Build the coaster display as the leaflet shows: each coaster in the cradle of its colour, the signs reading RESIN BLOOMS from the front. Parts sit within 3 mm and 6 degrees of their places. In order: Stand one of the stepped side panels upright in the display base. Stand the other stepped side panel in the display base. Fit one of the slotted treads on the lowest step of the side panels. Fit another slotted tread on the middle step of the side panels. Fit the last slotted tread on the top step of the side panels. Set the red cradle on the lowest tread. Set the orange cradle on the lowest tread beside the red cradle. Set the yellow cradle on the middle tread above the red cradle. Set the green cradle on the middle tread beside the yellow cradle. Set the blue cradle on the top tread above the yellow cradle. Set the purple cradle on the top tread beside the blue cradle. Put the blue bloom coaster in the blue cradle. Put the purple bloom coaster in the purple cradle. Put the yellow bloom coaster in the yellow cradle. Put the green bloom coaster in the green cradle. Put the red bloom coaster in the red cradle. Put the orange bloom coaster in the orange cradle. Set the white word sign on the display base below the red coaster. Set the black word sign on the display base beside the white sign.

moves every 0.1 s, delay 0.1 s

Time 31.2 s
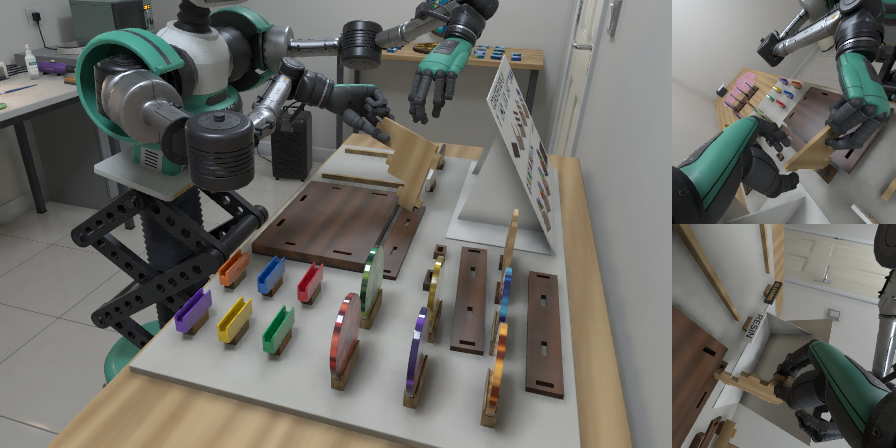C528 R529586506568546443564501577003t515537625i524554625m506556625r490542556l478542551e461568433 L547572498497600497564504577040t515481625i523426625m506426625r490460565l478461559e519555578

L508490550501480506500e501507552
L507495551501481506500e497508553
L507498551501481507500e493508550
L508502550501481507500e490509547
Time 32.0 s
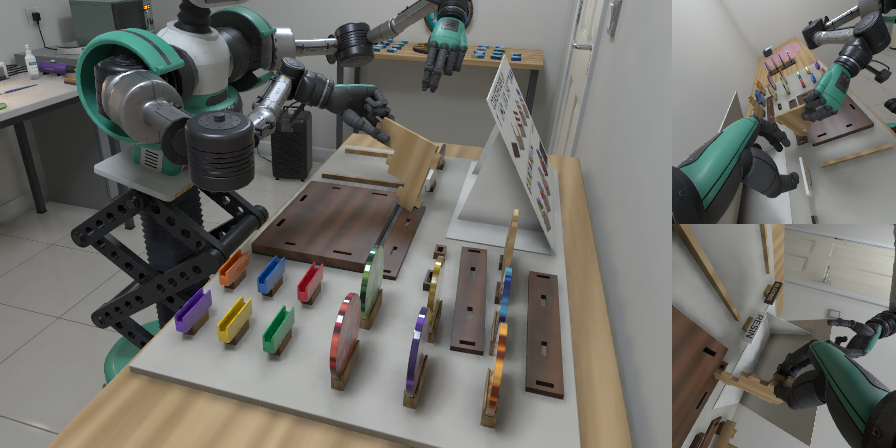C528 R529586506568546443564501577003t515537625i524554625m506556625r490542556l478542551e461568433 L553567538483598494514509599040t515481625i523426625m506426625r490460566l478461559e515561618

R499500501500500500500 L507508550501482506500
L507508550500482506500
L507509550501481507500
L507510551501481507500
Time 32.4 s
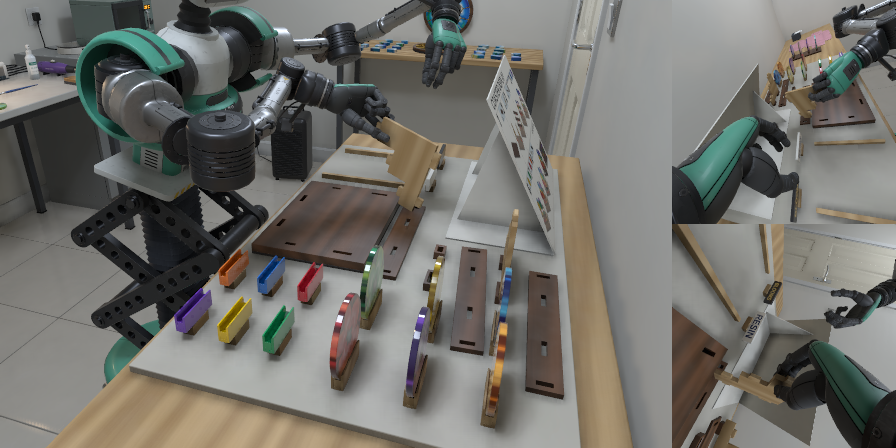C528 R529586506568546443565500576003t515537625i524554625m506556625r490542556l478542551e462568433 L557570561476596488483508598040t515481625i523426625m506426625r490460566l478461559e507563634

L508509550501481506500
L507509550501481506500
L507509550501482506500e475493522
L507509551501484505500
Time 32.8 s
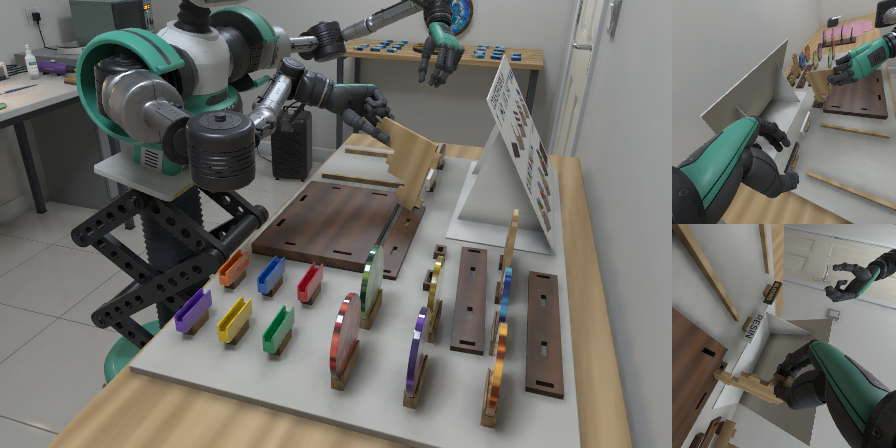C528 R529586506568546443565500576003t515537625i524554625m506556625r490542556l478542551e462568433 L560574582471594482457504590040t515481625i523426625m506426625r490460566l478461559e496563645

L507509551501486504500
L506508545501492502500
L505507537
L503504521
